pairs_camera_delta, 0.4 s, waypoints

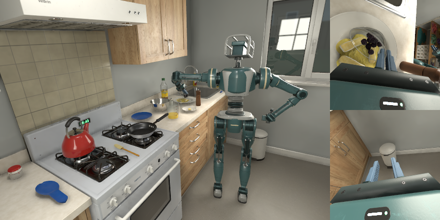R 1012 89 1896, 35 9 93, 93 9 -35, 34. L 244 -193 2180, 65 63 42, 65 -17 -74, 6. Base. Camera 1574, -6 -94 -33

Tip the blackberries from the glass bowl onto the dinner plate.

R: position x=+0 y=+0 z=+0 rotation rx=+0.0 ry=+0.1 rz=-0.1 | L: position x=-9 y=-2 z=-4 rotation rx=+2.5 ry=+2.3 rz=-7.0 grip=-1 | base forward=-1 left=+0 turn_left=+0.0
